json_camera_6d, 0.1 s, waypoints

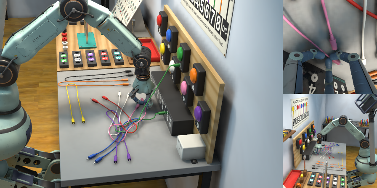R 13 42 1832, 4 76 65, -45 -57 69, 10, tips 0 -23 133, 8 3 137, -7 0 136. Base. Camera 988, 4 -86 -52
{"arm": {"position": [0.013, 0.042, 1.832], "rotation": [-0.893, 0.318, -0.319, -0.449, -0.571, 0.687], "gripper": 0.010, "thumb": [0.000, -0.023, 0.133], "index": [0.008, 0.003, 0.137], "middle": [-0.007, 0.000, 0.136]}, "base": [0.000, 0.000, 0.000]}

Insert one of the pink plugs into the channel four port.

{"arm": {"position": [0.012, 0.036, 1.829], "rotation": [-0.893, 0.318, -0.319, -0.449, -0.571, 0.687], "gripper": 0.000, "thumb": [0.000, -0.022, 0.133], "index": [0.000, -0.001, 0.134], "middle": [0.007, 0.000, 0.127]}, "base": [0.000, 0.000, 0.000]}
